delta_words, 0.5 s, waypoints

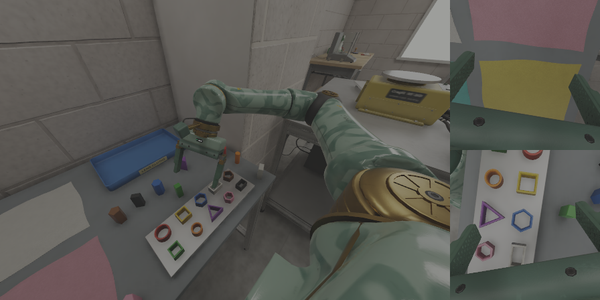R -82 322 281, -25 89 -38, -92 -10 37, 110. L -443 280 -58, 0 100 -1, 61 -1 -79, 110. Base. Camera 460, 0 63 77, 100 0 0

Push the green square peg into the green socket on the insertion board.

R left 73 up 24 near 14 tipaway 18 cw 22 tipright 19 L right 0 tipaway 0 B500500500
